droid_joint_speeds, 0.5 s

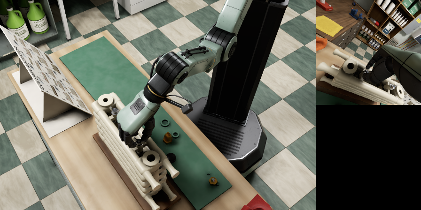R joints 12 37 85 -15 -88 22, 759 -179 262, 0 0 -100, 79 -61 0, 7, tips 19 37 149, 21 74 151, 8 53 90, -13 48 80. Torso joints 792. Base. Camera 1227 77 1126, -56 -23 -79, -38 93 0

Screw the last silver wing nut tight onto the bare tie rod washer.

[-0.19, 0.24, -0.46, -0.65, -0.35, 1.24, 1.00, 0.001, 0.002, 0.000, 0.000, 0.000, 0.000, 0.000, 0.000, 0.000, 0.000, 0.000, 0.000, 0.000, 0.000, 0.000, 0.000]
